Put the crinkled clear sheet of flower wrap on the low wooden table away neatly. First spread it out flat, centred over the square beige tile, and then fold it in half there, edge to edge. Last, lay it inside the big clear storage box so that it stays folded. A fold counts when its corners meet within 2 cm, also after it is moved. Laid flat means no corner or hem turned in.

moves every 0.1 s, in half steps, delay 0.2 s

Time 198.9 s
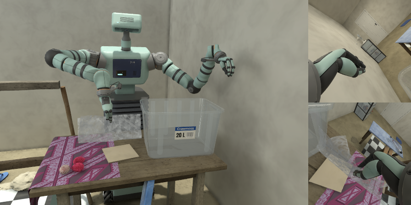C514 R451581480504596529521527406000t512532605i514543605m505538553e376512515 L593527503514587452474550583000t512465603i518458605m503459605e569556589

R500532500e491574486 L500530500e563480554
R498512501e494554492 L497512504t501497499e553460552
R497494504e496528497 L495492509497502499500e534452544
Re503510501 Le514470520
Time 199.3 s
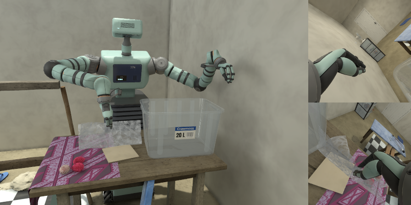C514 R451588479504595530521528406000t512532605i514543605m505538553e373527513 L593535502513587453473549583000t512465604i518458605m503459605e582551602

R497494504498500501500
hold
hold
hold
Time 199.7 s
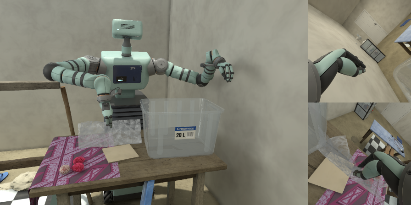C514 R451587480504596529520527406000t512532605i514543605m505538553e373528513 L593533503513586452474550583000t512465604i518458605m503459605e584547605

R499498503
hold
hold
hold
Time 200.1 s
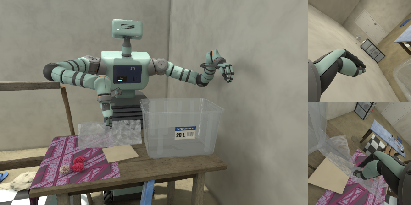C514 R451587480504596529520528406000t512532605i514543605m505538553e373528513 L593533503513587452474550583000t512465604i518458605m503459605e584547605

R496498511502498499500
R494500525504498500500
R490502544510498502500
R489506561515498504500
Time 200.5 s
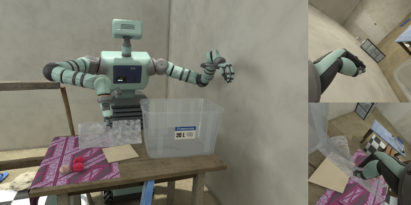C514 R450587482503595530521529407000t512532605i514543605m505538553e372528513 L593533503513587452474550583000t512465604i518458605m503459605e584547605

R487508572520496504500
R486508575520496504500
R488510569518496505500
R492512563518496505500
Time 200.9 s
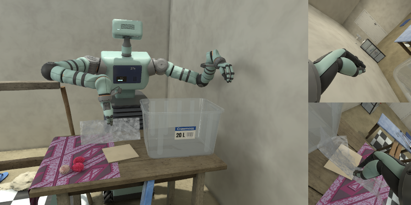C514 R448589495500591541522539411000t512532605i514543605m505538553e370527514 L593533503513587452474550583000t512465604i518458605m503459605e584547605

R496518553520498506500
R499524540522498505500
R504530514522498505500
R505532487520500506500
